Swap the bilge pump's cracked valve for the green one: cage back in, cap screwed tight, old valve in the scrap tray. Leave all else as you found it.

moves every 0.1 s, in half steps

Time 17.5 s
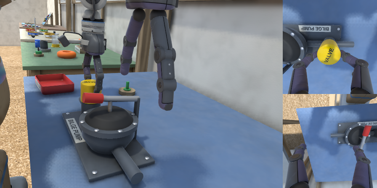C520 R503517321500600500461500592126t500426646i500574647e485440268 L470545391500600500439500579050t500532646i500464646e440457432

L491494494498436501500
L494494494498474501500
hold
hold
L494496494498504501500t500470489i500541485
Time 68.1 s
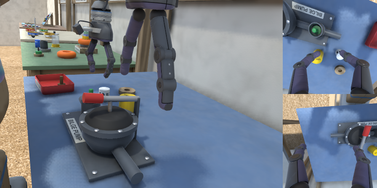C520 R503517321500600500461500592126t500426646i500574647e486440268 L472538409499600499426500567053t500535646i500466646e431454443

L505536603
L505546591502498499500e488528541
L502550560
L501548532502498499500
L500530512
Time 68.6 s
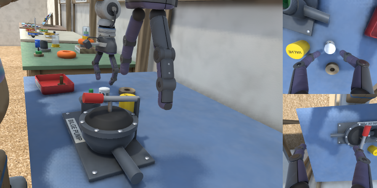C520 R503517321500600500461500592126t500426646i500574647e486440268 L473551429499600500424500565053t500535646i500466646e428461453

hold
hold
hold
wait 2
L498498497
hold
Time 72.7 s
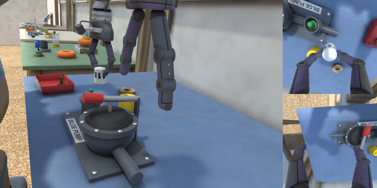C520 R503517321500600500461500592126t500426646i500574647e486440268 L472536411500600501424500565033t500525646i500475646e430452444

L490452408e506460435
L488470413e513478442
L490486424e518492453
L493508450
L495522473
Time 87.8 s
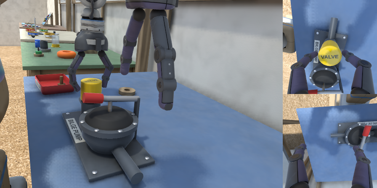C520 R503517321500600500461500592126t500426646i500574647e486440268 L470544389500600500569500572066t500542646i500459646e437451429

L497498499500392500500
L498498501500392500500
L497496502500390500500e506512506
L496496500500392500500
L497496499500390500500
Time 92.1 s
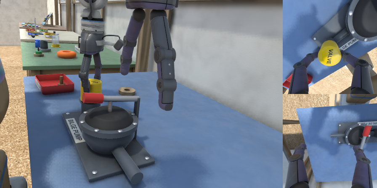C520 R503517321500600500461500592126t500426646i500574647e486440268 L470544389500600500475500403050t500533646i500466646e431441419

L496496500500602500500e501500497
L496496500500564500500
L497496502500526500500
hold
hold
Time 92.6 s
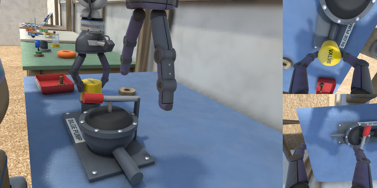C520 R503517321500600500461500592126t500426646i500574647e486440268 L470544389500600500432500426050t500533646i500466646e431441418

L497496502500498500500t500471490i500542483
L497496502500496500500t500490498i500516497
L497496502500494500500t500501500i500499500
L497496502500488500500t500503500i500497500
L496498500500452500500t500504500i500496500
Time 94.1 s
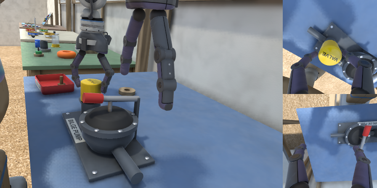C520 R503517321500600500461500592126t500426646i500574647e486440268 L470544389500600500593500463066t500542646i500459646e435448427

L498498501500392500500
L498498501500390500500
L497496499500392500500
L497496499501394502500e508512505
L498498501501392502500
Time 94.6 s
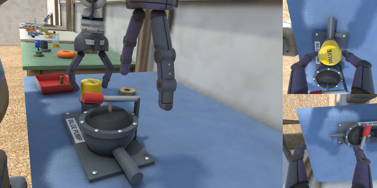C520 R503517321500600500461500592126t500426646i500574647e486440268 L470544389500600500576501565066t500542646i500459646e438451429

L498498501502390499500
L496498500502392499500
L496498500500392500500e508514505
L497498499500390500500
L498498501500392500500
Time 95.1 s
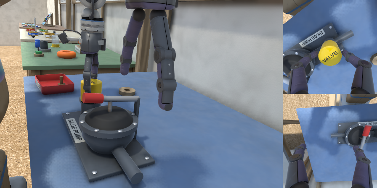C520 R503517321500600500461500592126t500426646i500574647e486440268 L470544389500600500488500599066t500542646i500459646e440455431

L497498499500390500500
L498498501500390500500e501504502
L498498501500396500500e496494498
L496498500500436500500
L496498500499474498500
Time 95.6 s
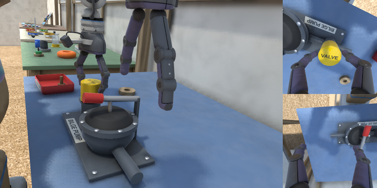C520 R503517321500600500461500592126t500426646i500574647e486440268 L470544389499600500422500563066t500542646i500459646e440456432

hold
hold
Lt500495500i500505500
hold
Lt500495500i500505500
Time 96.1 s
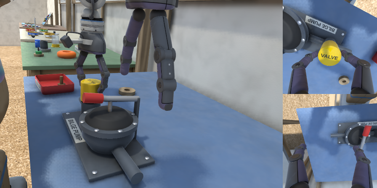C520 R503517321500600500461500592126t500426646i500574647e486440268 L470544390500600500420500561060t500538646i500462646e440457432

Lt500495500i500505500
Lt500495500i500505500
Lt500499500i500501500
Lt500486497i500521495
Lt500472491i500540485
L497498499500508500500t500463485i500552475
L497496499500546500500
L497496499500584500500t500463485i500552475
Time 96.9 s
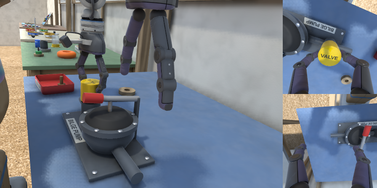C520 R503517321500600500461500592126t500426646i500574647e486440268 L470544390500600500429500571051t500533645i500466646e440456432

L497496499500604500500e494484490
L497496499500612500500
L497496499500610500500
L497496499500610500500e493484488
L497496499500612500500
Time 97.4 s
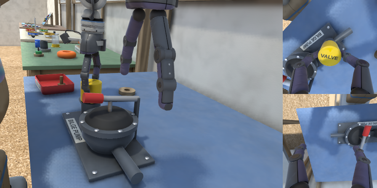C520 R503517321500600500461500592126t500426646i500574647e486440268 L470544390500600500520500598050t500533645i500466646e438452430

L497496499500608500500
L496496498500610500500
L496498498499610498500e492484486
L496496498499612498500
L496496498500612500500
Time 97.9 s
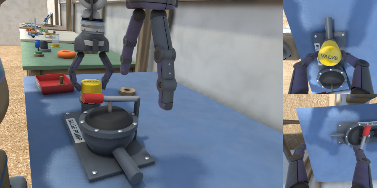C520 R503517321500600500461500592126t500426646i500574647e486440268 L470545390500600500593500538050t500534645i500466646e436448427

L497498499500612500500
L496496498500612500500
L496496498500610500500e492484484
L496498498500614500500
L496496500500610500500
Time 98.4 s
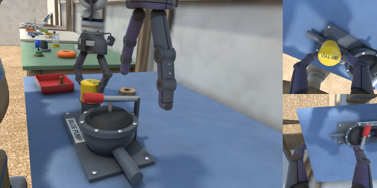C520 R503517321500600500461500592126t500426646i500574647e486440268 L470545390500600500581500442050t500533645i500466646e434445423

L496496500500612500500
L496498500500610500500e489488483
L496498500498610501500
L496496500498608501500
L496496500500610500500
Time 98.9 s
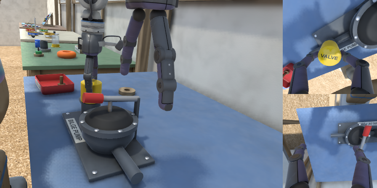C520 R503517321500600500461500592126t500426646i500574647e486440268 L470545389500600500495500400050t500533645i500466646e431442419

L496498500500612500500e499496494
L496498500500604500500
L497496502498566501500
L497496502500526500500
hold
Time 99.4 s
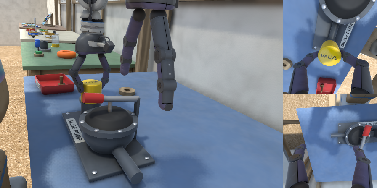C520 R503517321500600500461500592126t500426646i500574647e486440268 L470545389500600500431500427050t500533645i500466646e431441417

hold
L497496502498496501500t500471491i500541484
Lt500490498i500515497
L497496502500496500500t500501500i500499500
L496496500500488500500t500503500i500497500
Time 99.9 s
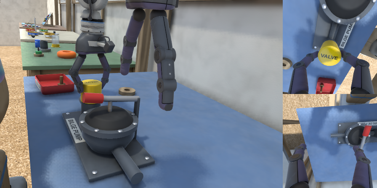C520 R503517321500600500461500592126t500426646i500574647e486440268 L470545389500600500433500426053t500535646i500465646e431441417

L497498499500452500500t500504500i500496500
L498498501499414498500t500506500i500495500
L498498501500394500500i500495500
L497498502500392500500i500497500
L497498499500392500500i500499500
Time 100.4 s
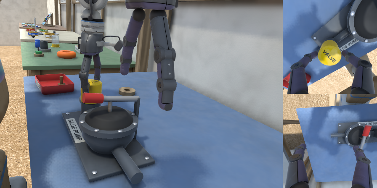C520 R503517321500600500461500592126t500426646i500574647e486440268 L470545389499600500489500401066t500541646i500459646e433443422

L497498499502392499500i500501500e509512511
L498498501502390499500
L497498499500390500500
L496498500500390500500e510514513
L497498502500390500500
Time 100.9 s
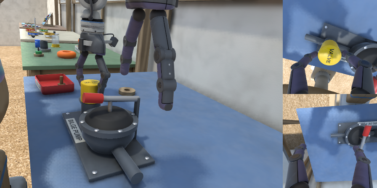C520 R503517321500600500461500592126t500426646i500574647e486440268 L470545389500600500577500436066t500542646i500459646e435447425

L498498501500392500500
L498498501500390500500
L497498499500392500500e509512506
L497498499500392500500
L497498499500392500500
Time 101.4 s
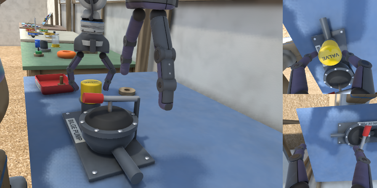C520 R503517321500600500461500592126t500426646i500574647e486440268 L470545389500600500593500538066t500542646i500459646e437450428

L498498501500390500500
L498498501500392500500
L496496500501390502500e507512503
L496496500501392502500
L497498499502392499500
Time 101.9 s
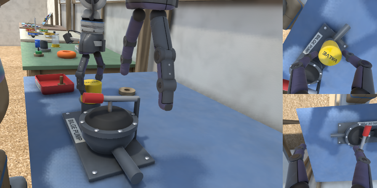C520 R503517321500600500461500592126t500426646i500574647e486440268 L470545389500600500529500596066t500542646i500459646e439454431

L498498501502390499500
L498498501500390500500
L498498501500392500500e507514507
L497498502500398500500e501504502
L496498500500436500500
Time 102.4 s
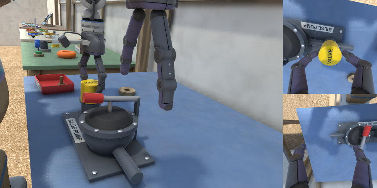C520 R503517321500600500461500592126t500426646i500574647e486440268 L470545390500600500429500571066t500542646i500459646e441458432

L497498499500476500500
hold
hold
Lt500495500i500505500
hold
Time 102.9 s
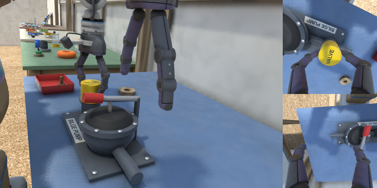C520 R503517321500600500461500592126t500426646i500574647e486440268 L470545389500600500422500563064t500541646i500460646e441458432

Lt500495500i500505500
Lt500495500i500505500
Lt500500501i500505500
Lt500499500i500501500
Lt500485497i500521495
Lt500471491i500539486
L496498500499508498500t500462485i500551475
L496498500499544498500i500550476
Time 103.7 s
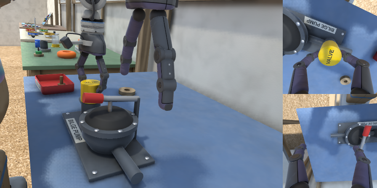C520 R503517321500600500461500592126t500426646i500574647e486440268 L470545389500600500424500564051t500534645i500466646e441458432

L497498499500584500500t500463485i500552474e496486493
L497496499500604500500
L497496499500608500500t500463486
L497498499500608500500
L497498499500608500500e492484486
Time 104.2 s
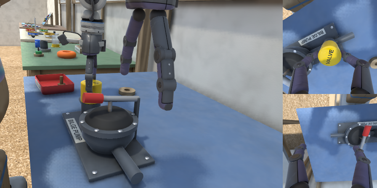C520 R503517321500600500461500592126t500426646i500574647e486440268 L470545390500600500490500599051t500534645i500466646e439455431

L497496499500610500500
L497496499500608500500
L497498499500608500500
L497498499499610498500e493484488
L497498499499606498500
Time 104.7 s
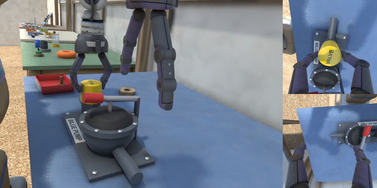C520 R503517321500600500461500592126t500426646i500574647e486440268 L470545390500600500583500555051t500534645i500466646e437450428

L496496498500608500500
L496496498500608500500
L497498499500610500500
L496498498500610500500e492486484
L496498498500610500500
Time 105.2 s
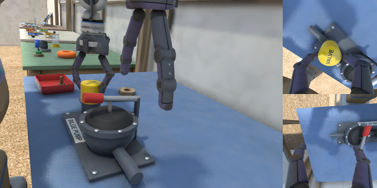C520 R503517321500600500461500592126t500426646i500574647e486440268 L470545390500600500592500461051t500534645i500466646e435447425

L496498500500608500500
L496498500500608500500
L496498500500608500500e492488484
L496498500500606500500
L496498500500606500500
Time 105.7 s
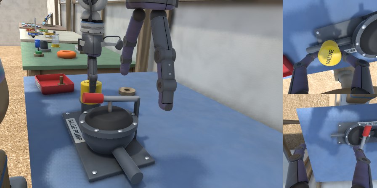C520 R503517321500600500461500592126t500426646i500574647e486440268 L470545389500600500519500402051t500534645i500466646e433443421

L496498500500604500500
L496498500500588500500e495490484
L496498500500568500500
L496496500500552500500e502500499
L496498500498544501500
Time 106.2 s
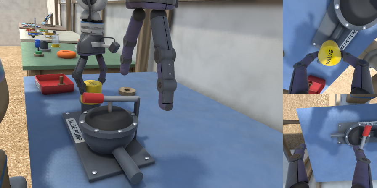C520 R503517321500600500461500592126t500426646i500574647e486440268 L470545389500600500450500413050t500533645i500466646e431441418

L497498502498536501500e504508507
L497496502500528500500
L497496499500520500500
hold
hold
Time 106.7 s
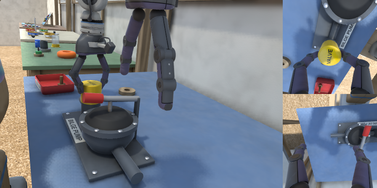C520 R503517321500600500461500592126t500426646i500574647e486440268 L470545390500600500435500424050t500533645i500466646e431442419

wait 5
L496494498t500481495i500529492
Lt500499500i500501500
L497494499t500502500i500498500
L497490499t500504500i500497500
L497478499t500511500i500492500
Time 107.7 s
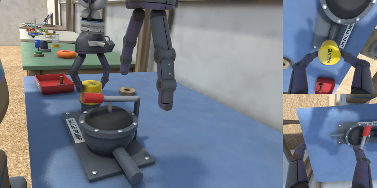C520 R503517321500600500461500592126t500426646i500574647e486440268 L470545389500600500433500425057t500536645i500462646e431441418

L497462499t500523500i500478499
L498438501t500531500i500468499
L498420501t500527501i500470500e468474506
L498408501t500515501i500482500e466476507
L498406501t500506500i500494500e466476498
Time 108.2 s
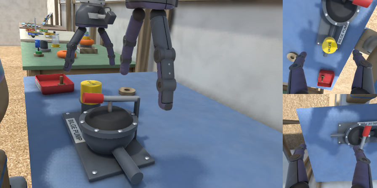C520 R503517321500600500461500592126t500426646i500574647e486440268 L470526389500600500433500426126t500573647i500425646e423435420

L497418499t500502499
L497438499
L497466499
Lt500501500
L497498502
hold
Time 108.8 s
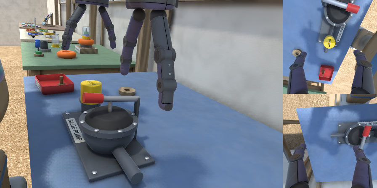C520 R503517321500600500461500592126t500426646i500574647e486440268 L470515389500600500433500426126t500575646i500426647e418431418

hold
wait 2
L497500502
hold
hold
L498498501
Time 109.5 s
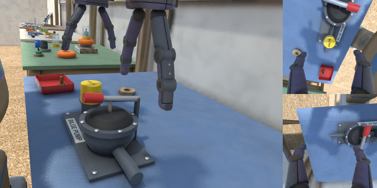C520 R503517321500600500461500592126t500426646i500574647e486440268 L470515389500600500433500426126t500575646i500426647e417431418

hold
hold
hold
hold
hold
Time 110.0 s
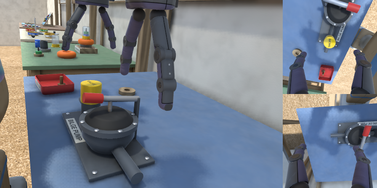C520 R503517321500600500461500592126t500426646i500574647e486440268 L470515389500600500433500426126t500575646i500426647e418431418

done
